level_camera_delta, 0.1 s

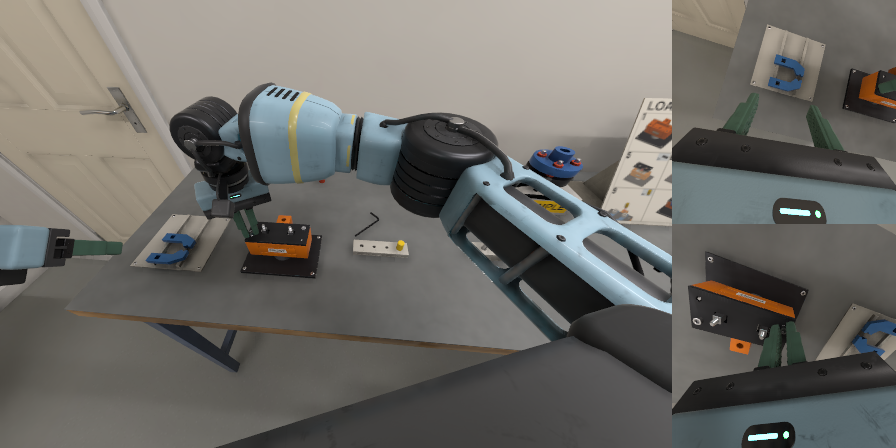R -180 348 310, -1 100 -1, -89 -1 -46, 9. L -395 287 216, 1 81 59, 100 1 -2, 66. Base. Head -14 47. Camera 446, 0 73 68, 100 0 0

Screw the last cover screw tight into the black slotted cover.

R500500500500553499491 B500500500 E500500
